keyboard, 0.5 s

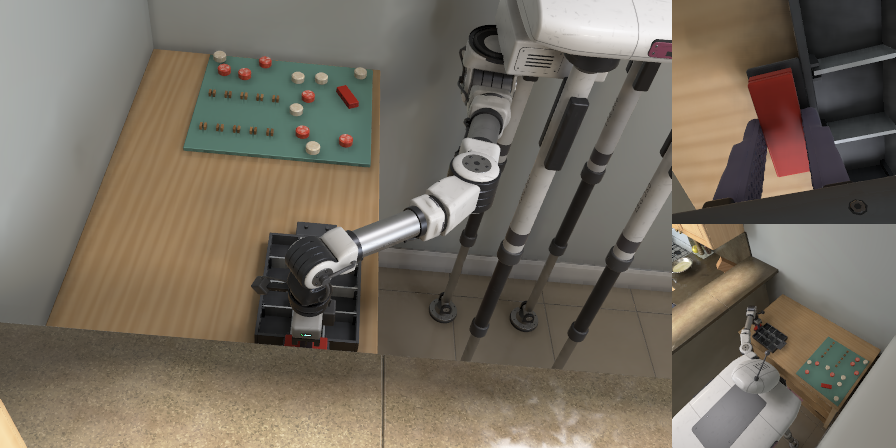R 32 1083 704, 2 100 -1, 5 1 100, 27. Base. Camera 1140, 6 74 68, 100 -8 0

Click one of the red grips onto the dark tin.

> d1 f12 x26
